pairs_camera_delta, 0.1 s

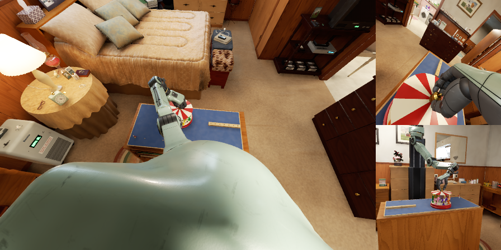R -62 -147 968, 6 48 87, 98 13 -14, 18, tips 18 34 148, 31 71 149, 8 71 149, -13 51 67. Base. Head 21 62. Camera 1726, 0 -48 -88

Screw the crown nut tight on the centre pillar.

position x=+1 y=+0 z=+1 rotation rx=-0.5 ry=+4.6 rz=+9.5 grip=-15 thumb thumb_x=+2 thumb_y=+11 thumb_z=-2 index index_x=-1 index_y=-3 index_z=-1 middle middle_x=-1 middle_y=-6 middle_z=-2 ring ring_x=+0 ring_y=+0 ring_z=+0 | base forward=+0 left=+0 turn_left=+0.0 | head pan=-0.1 tilt=+0.0
